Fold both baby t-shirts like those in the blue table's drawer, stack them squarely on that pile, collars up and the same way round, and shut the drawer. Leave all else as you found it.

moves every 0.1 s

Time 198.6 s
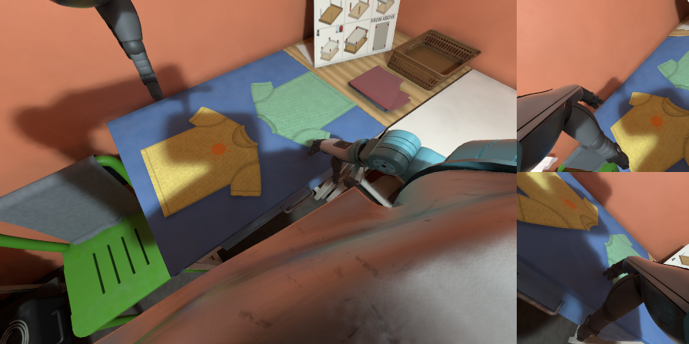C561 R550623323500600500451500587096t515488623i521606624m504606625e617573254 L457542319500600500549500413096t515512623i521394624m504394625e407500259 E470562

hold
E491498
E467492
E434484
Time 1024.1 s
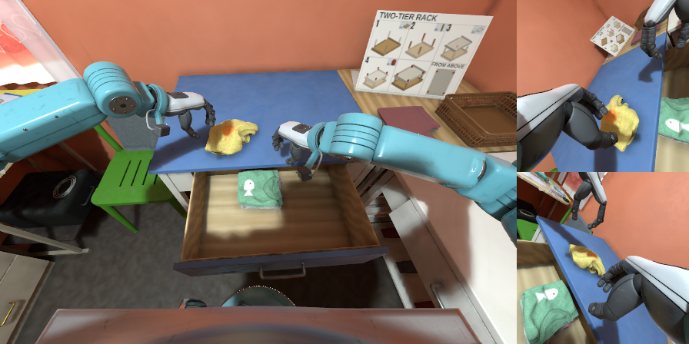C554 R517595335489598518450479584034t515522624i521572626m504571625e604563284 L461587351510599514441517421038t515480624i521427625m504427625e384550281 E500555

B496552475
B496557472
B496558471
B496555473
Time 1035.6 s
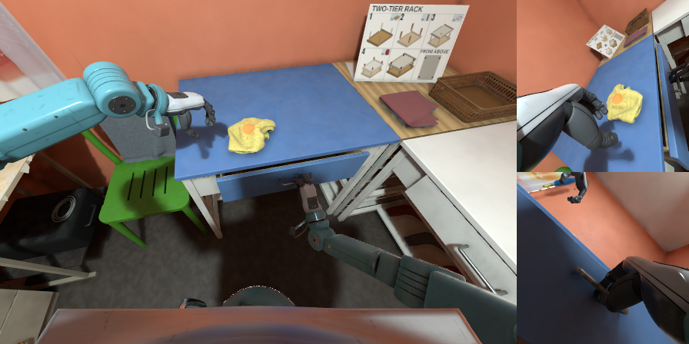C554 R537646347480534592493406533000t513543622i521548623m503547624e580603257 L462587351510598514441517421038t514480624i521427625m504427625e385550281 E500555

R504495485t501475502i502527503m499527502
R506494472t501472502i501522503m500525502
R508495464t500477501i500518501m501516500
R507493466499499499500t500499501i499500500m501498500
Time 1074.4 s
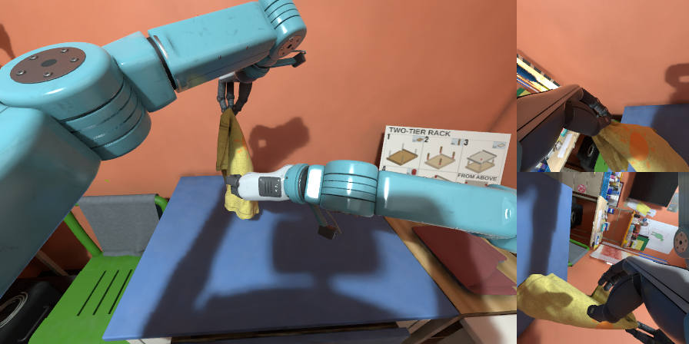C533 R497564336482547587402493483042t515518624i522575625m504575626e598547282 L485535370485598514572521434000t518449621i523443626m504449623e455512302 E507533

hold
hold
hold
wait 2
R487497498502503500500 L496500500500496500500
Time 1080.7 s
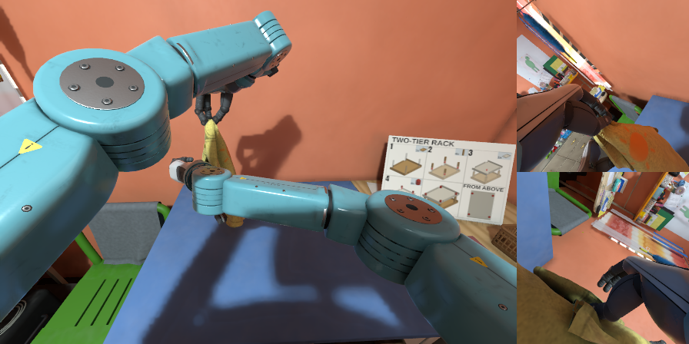C531 R459563364510526596401496512035t515522624i521572626m504572625e546548291 L472535368480598506593521470000t518449621i523443626m504449623e464511299 E508532

hold
hold
hold
hold
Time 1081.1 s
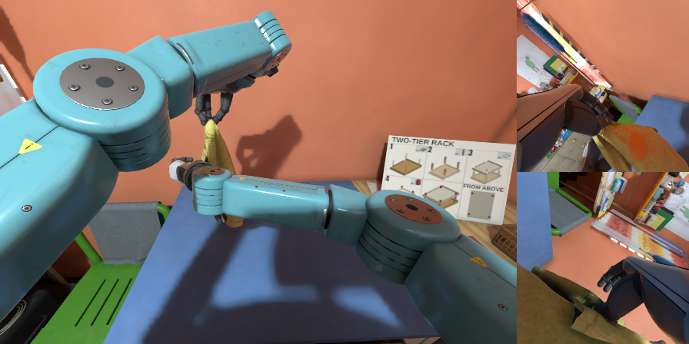C531 R459563364510526596401496511035t515522624i521572626m504572625e546548291 L472535368480598506593521470000t518449621i523443626m504449623e464511299 E508532

hold
hold
hold
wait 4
R501500500t500503500i500497499m500497500
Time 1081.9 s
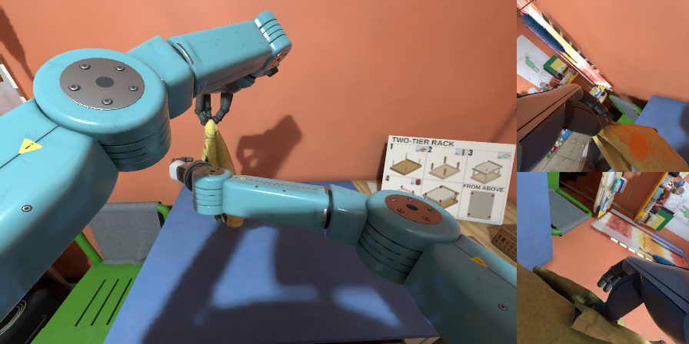C531 R459563364510526596401496511035t515522624i521572626m504572625e546548291 L472535368480598506593521470000t518449621i523443626m504449623e464511299 E508532

R502500501t500506499i500495499m500499500
R502500501t500502500i500497500m500499500
R502500501t500503500i500496500m500495500
R503500501i500496500m500495500
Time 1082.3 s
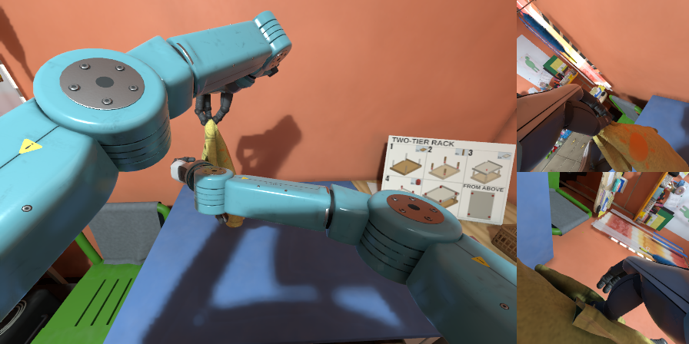C531 R460563364510526596401496511026t515526624i521566625m504568625e547548292 L472535368480598506593521470000t518449621i523443626m504449623e464511299 E508532

R503500502t500503500i500496500m500495500
R503500502t500503500i500496500m500495500
R502500501t500503500i500496500m500495500
Rt500503500
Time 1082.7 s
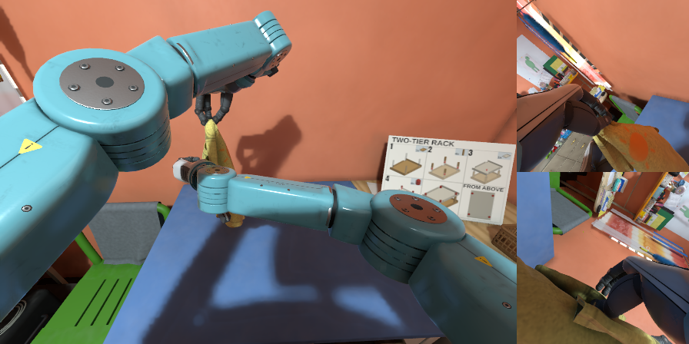C531 R461563364510526596401496511017t515530624i521561625m504562625e548548292 L472535368480598506593521470000t518449621i523443626m504449623e464511299 E508532

Rt500503500
Rt500503500i500497500m500497500
Rt500503500i500496500m500495500
Rt500504500i500496500
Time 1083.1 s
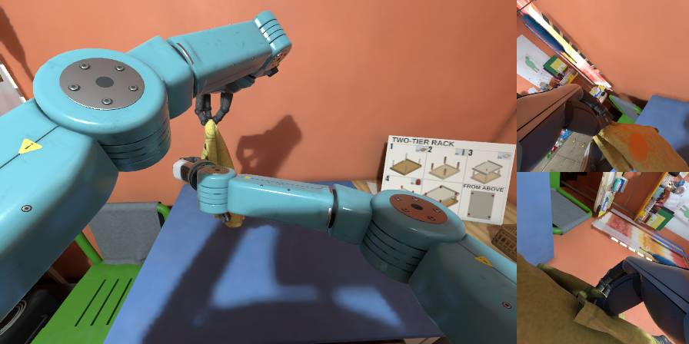C531 R461563364510526596401496511009t516533624i521558625m504557625e548548292 L472535368480598506593521470000t518449621i523443626m504449623e464511299 E508532

R500500500i500496500m500495500
Rt499504500i500496500m500495500
Rt499504500i500495500m500495500
Ri500495500m500495500
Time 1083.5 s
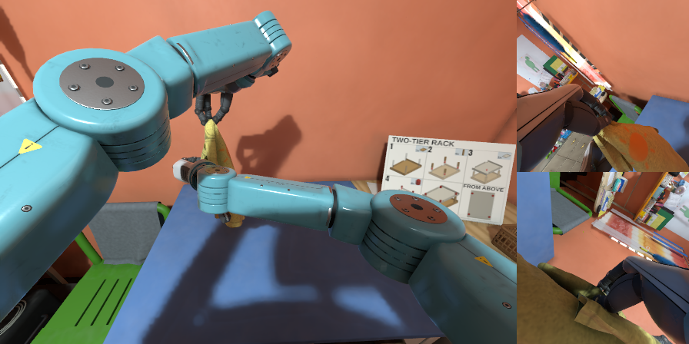C531 R461563364510526596401496511001t515537624i521554625m504552625e548548292 L472535368480598506593521470000t518449621i523443626m504449623e464511299 E508532

Rt500504500i500495499m500495500
Rt500505500i500494499m500495500
Rt500506500
Rt501512496i499493497m501495497
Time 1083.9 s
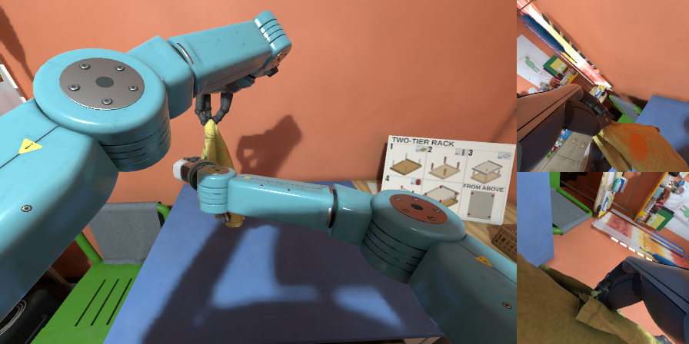C531 R461563365510526596401496511000t514537626i522551626m503549627e548548292 L472535368480598506593521470000t518449621i523443626m504449623e464511299 E508532

Rt503526489i498484493m501490494
Rt505537481i497476488m502486492
Rt506537481i498475487
Rt506537481
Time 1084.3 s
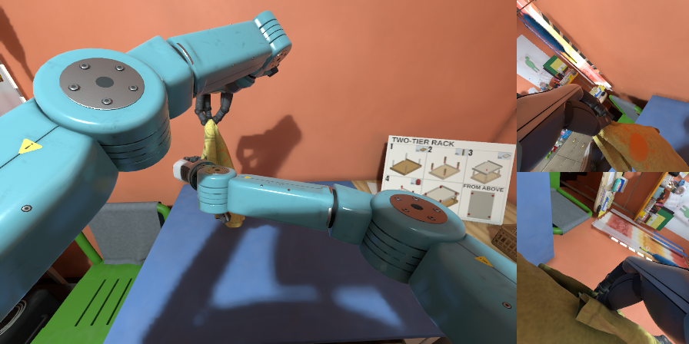C531 R461563365510526596401496511000t514538625i521549625m503548626e548548292 L472535368480598506593521470000t518449620i523442626m504449623e464511299 E508532

hold
hold
Rm502487492
hold
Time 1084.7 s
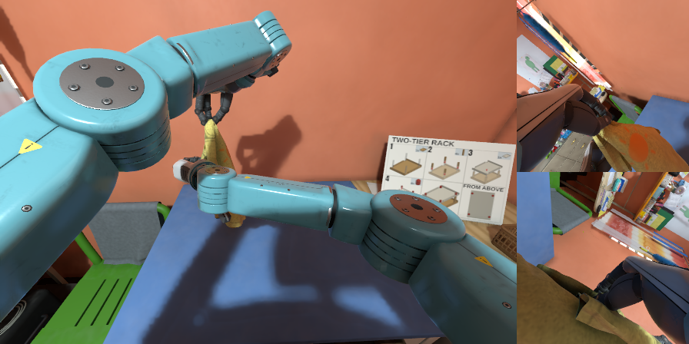C531 R461563365510526596401496511000t514538625i521549625m503548626e548548292 L472535368480598506593521470000t518449620i523442626m504449623e464511299 E508532

hold
hold
hold
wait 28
R498497492498500500500 L500501500500501500500
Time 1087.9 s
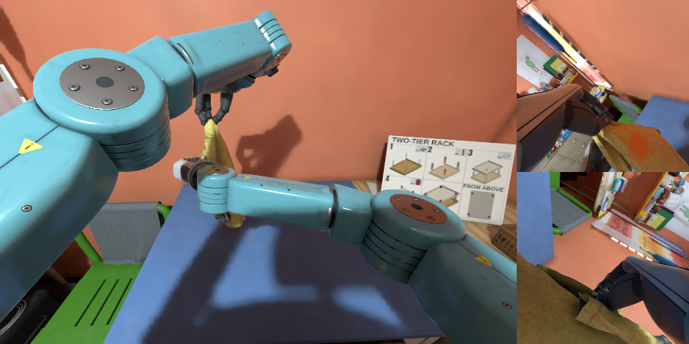C531 R461563364510526596401496511000t515538625i521549625m504548626e548548292 L472535368480598506593521470000t518449620i523442626m504449624e464511299 E508532

R496493484496500501500
R494491479495500501500 L499501499500502500500
R494491479494500501500 L500502499
R494491479494500502500e499489500 L500502500500502500500
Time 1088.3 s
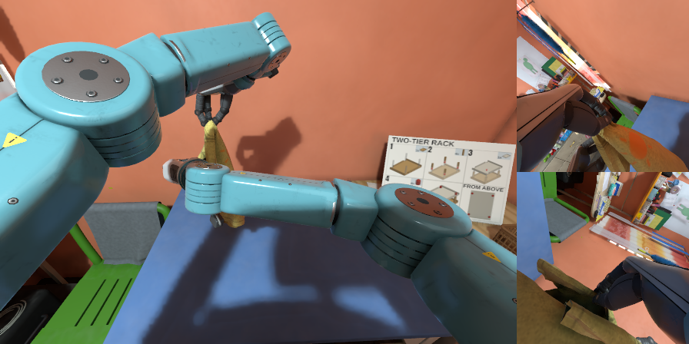C531 R459560357509532594401496511000t515538625i521549625m504548626e548546292 L472536368480598507592521468000t518449620i523443626m504449624e461510299 E508532

R495492480494500502500e500484500 L500502500
R499490482494500501500e503480500 L501502499500501500500
R503490484493499501500e506481501 L502503498500501500500
R507488486492499502500e511478500 L503503497500502500500
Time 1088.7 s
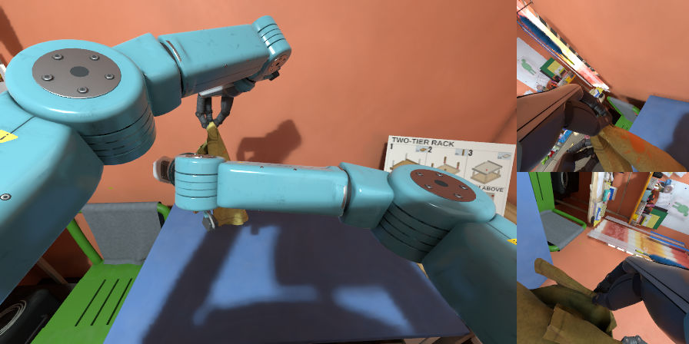C531 R458556348508542590401494511000t515538625i521549625m504548626e549538292 L472537367480598507592521466000t518449620i523443626m504449624e459510300 E508532

R508488487492500502500e511477499 L503503497
R507488486492500502500e511478498 L503502497
R506489485492499502500e509480498 L504503497500501500500
R507488486492499502500e510479497 L504503497
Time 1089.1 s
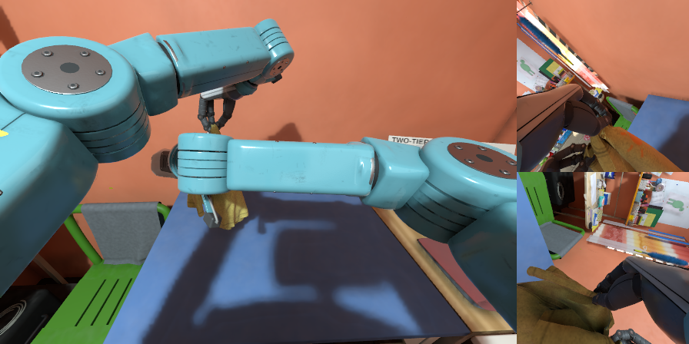C531 R461551342506552585401492511000t515538625i521549625m504548626e553530291 L474539366480598508591521464000t518449620i523443626m504449624e458509300 E508532

R507488487492499502500e510482497 L503503497500502500500
R509489489491499502500e512481496 L503502497
R511490491489498502500e513479495 L504502498
R513491492488498502500i497477488e516482495 L505502499
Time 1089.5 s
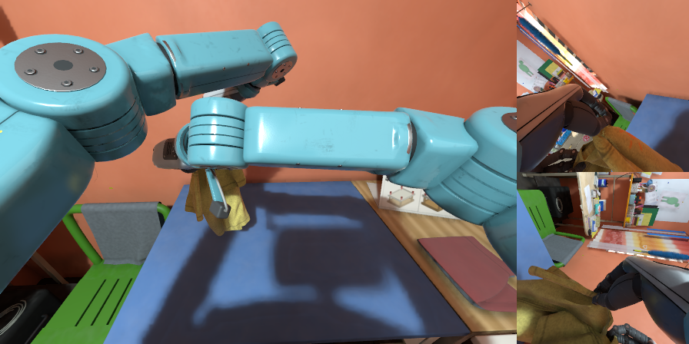C531 R465548338502563577401491510000t515538625i521549625m504548626e559521290 L475540365481598508591521463000t518449620i523443626m504449623e457509300 E508532

R513491492488498502500e515491497 L504503499500501500500
R513490492487498502500 L504502499
R511490492488497502500t505538481 L503502498
R508494495493498502500
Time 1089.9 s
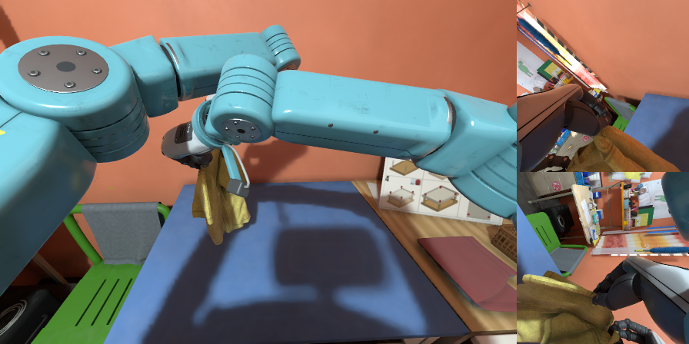C531 R470544334498575566401489508000t515538625i521548625m504548626e565519289 L477541364481598508590521462000t518449620i523443626m504449623e457509300 E508532

hold
R500500499499500500500 L500500501
hold
L500500501500501500500
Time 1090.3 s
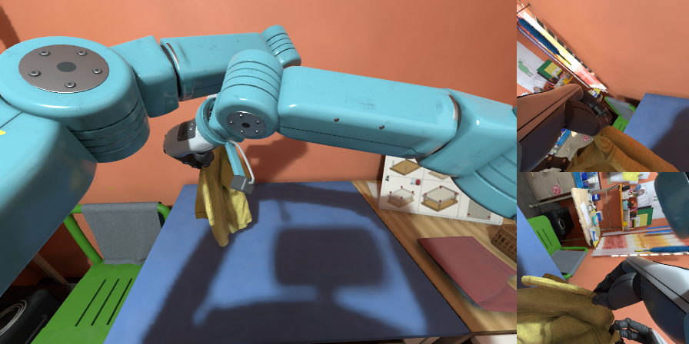C531 R470544334497576565401489508000t515538625i521548625m504548626e566519289 L477541364481598508590521462000t518449620i523443626m504449623e457509300 E508532

L500500501
R499500499
hold
hold
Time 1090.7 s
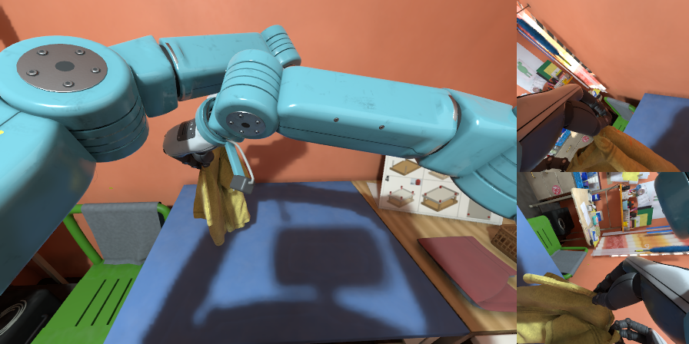C531 R470544334497576565401489508000t515538625i521548625m504548626e566519289 L477541364481598508590521461000t518449620i523443626m504449623e457509300 E508532

hold
hold
hold
hold
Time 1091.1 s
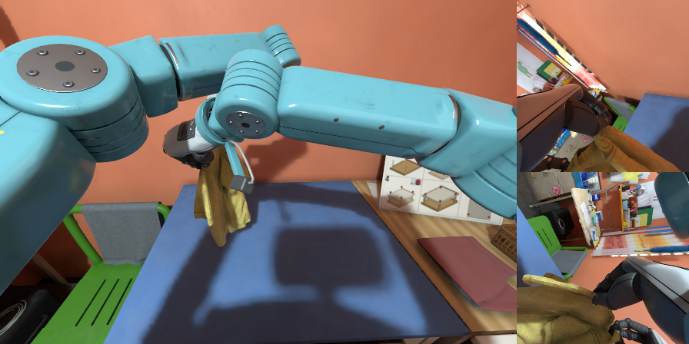C531 R470544334497576565401489508000t515538625i521548625m504548626e566519289 L477541364481598508590521461000t518449620i523443626m504449623e457509300 E508532

hold
hold
hold
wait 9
R509500497498498498500 L507502498501500496500
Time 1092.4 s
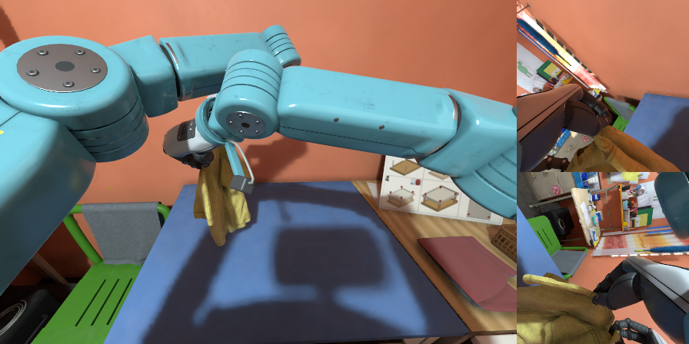C531 R470544334497576565401489508000t515538625i521548625m504548626e566519289 L477541364481598508590521461000t518449621i523443626m504449623e457509300 E508532

R518500495495496497500 L515503496501501493500
R523500494493495497500 L519504495502501492500
R523501494492494496500 L520505495502501492500
R523501493492494496500 L518505495502501492500
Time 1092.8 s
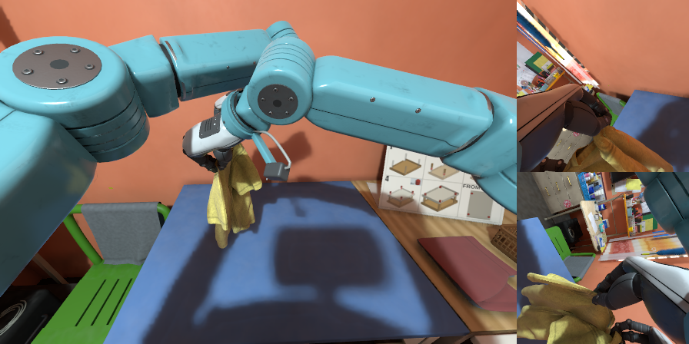C531 R480545331496583556400495501000t515538625i521548625m504549626e572520288 L485543362492599511591511461000t518449621i523443626m504449623e457509300 E508532

R522501493492494496500 L518505496501502492500
R523500493492495496500 L519505496501502492500
R523500494493495496500 L519505495502501492500
R522502496494495496500e513502497 L519506496502501492500
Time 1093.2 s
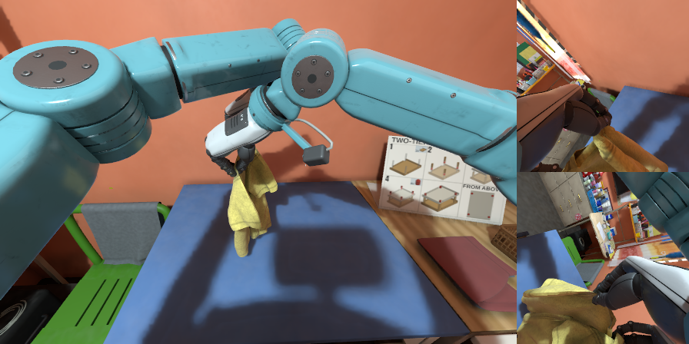C531 R489545328496588547400500493000t515538625i521548625m504549626e578522287 L493544360503599513591502459000t518449620i523443626m504449623e457509300 E508532

R522503497494495496500e512501497 L518507498502502492500e500500500
R522504498495495496500 L519507499501502491500
R522503498496495496500 L518506498501502491500
R522504498496496496500 L519508498502502492500
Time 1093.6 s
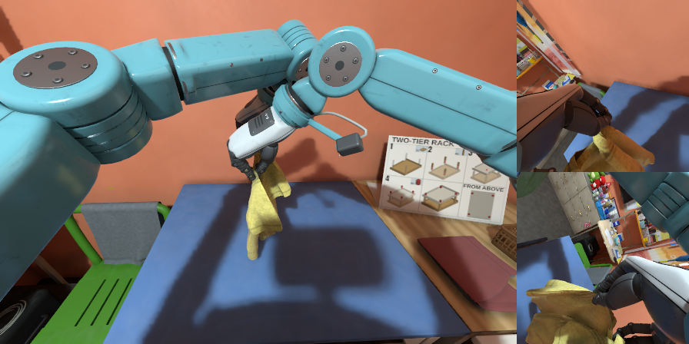C531 R498547327498591541401504486000t515538625i521548625m504548626e583523286 L501547358515598514589492456000t518449620i523443626m504449623e457509300 E508532

R521504498495496496500 L518508499502502492500
R522505498495496496500 L519507499501502492500
R521504498496496496500 L517507499501502492500
R513502499497497497500 L511505499501502495500
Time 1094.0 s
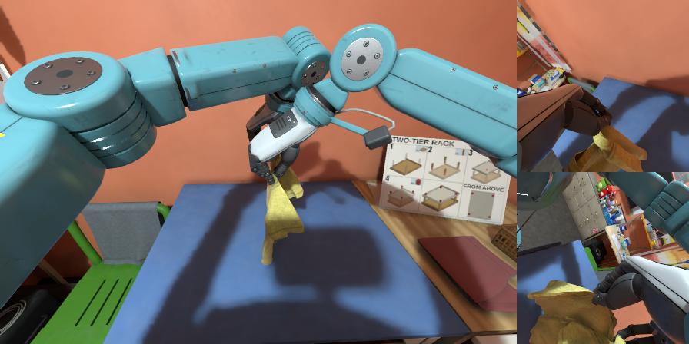C531 R507548326500593536402508480000t515538625i521548625m504548626e587525285 L509550357526595515587484453000t518449620i523443626m504449623e457511301 E508532

R505501500
L500500501
hold
hold
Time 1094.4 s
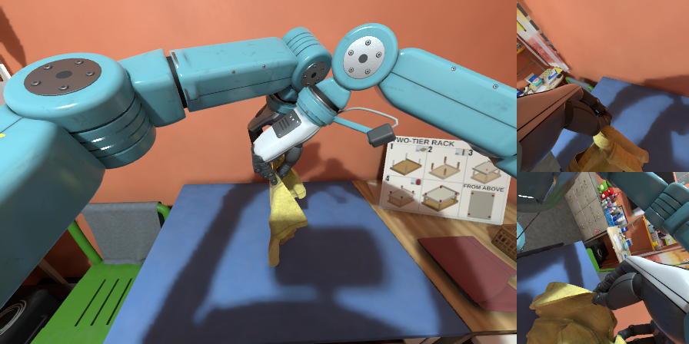C531 R508549326500594535403508479000t515538625i521548625m504548626e588526285 L509550357527595515586483453000t518449620i523443626m504449623e457511301 E508532

hold
hold
E498507
E490528
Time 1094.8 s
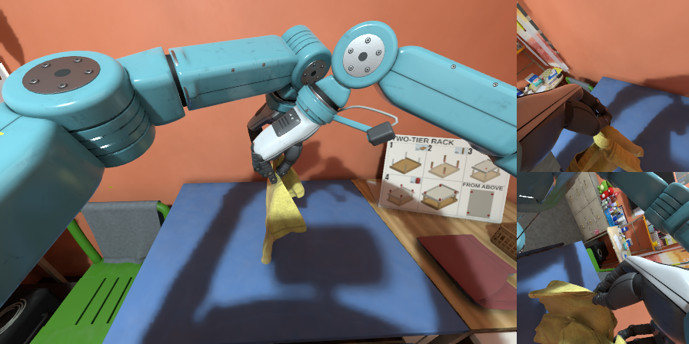C532 R507548326500594535403508478000t515538625i521548625m504548626e587525285 L509549358527595515587483453000t518449620i523443626m504449623e456511301 E508533

E480557
E472579
E472581
E479560
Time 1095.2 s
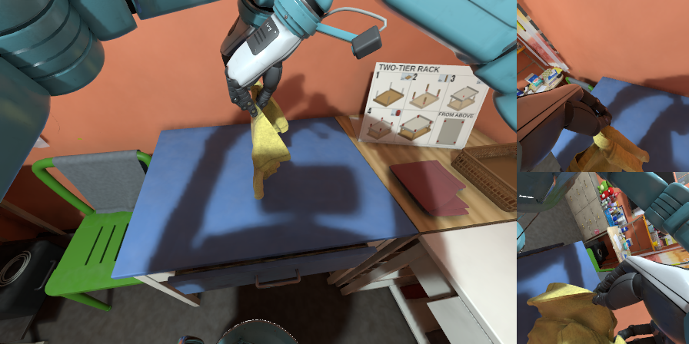C548 R498543330497594535405508469000t515538625i521548625m504548626e582520297 L496544361525595517591483461000t518449620i523443626m504449623e449506300 E502548

hold
hold
hold
hold
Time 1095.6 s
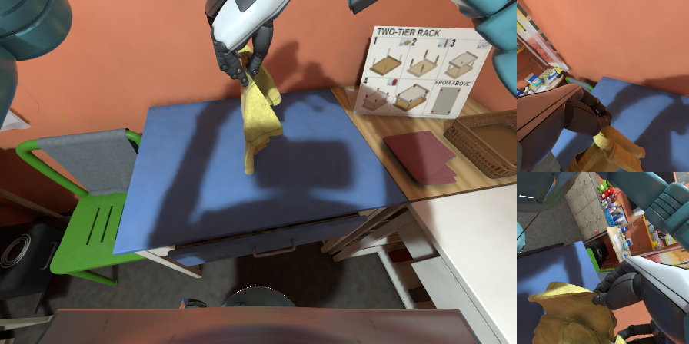C554 R494541332495594535407508465000t515538625i521548625m504548626e579518302 L491542363524595518592483465000t518449620i523443626m504449623e447504300 E500555

hold
hold
hold
hold
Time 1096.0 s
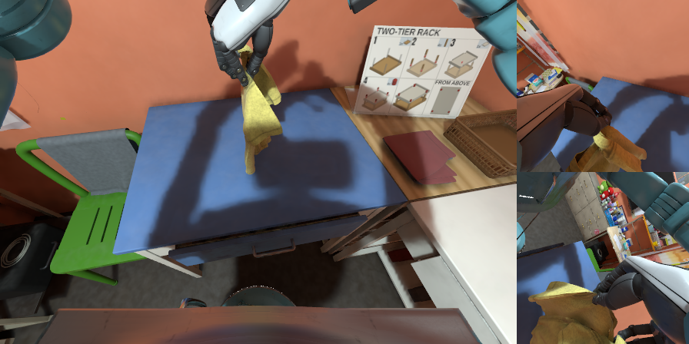C554 R494541332495594535407508465000t515539625i521548625m504548626e579518302 L491542363524595518592483465000t518449620i523443626m504449623e447504300 E500555

hold
hold
hold
B500496500
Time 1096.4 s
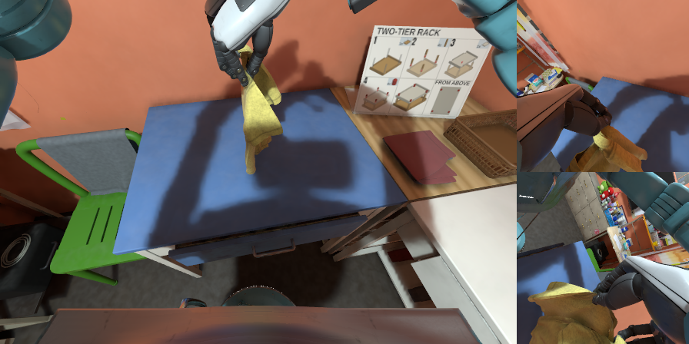C554 R494541332495594535407508465000t515539625i521548625m504548626e579518302 L491542363524595518592483465000t518449620i523443626m504449623e447504300 E500555

B502485500
B505470500
R503500500 B508457500
B510448500
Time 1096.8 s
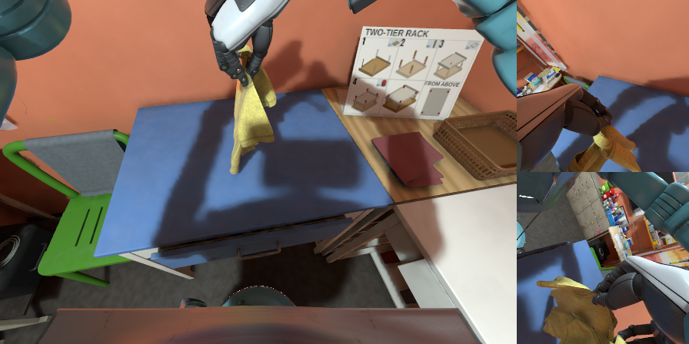C554 R494541332495594535407508465000t515538625i521548625m504548626e576518301 L491542363524595518592483465000t518449620i523443626m504449623e444504299 E500555

B510445501
B509448501
B508456500
B506469500
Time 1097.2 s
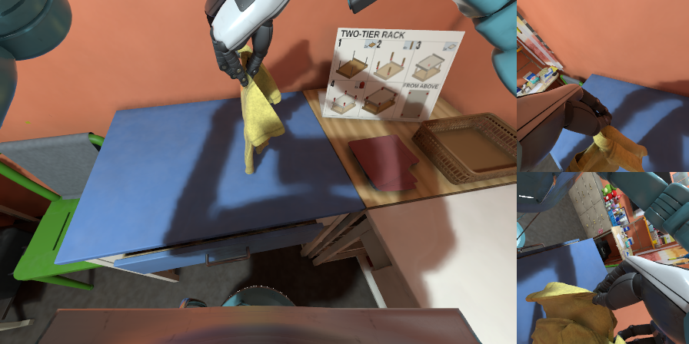C554 R494541332495594535407508465000t515539625i521548625m504548626e576518301 L491542363524595518592483465000t518449620i523443626m504449623e444504299 E500555

B503485500
hold
hold
hold
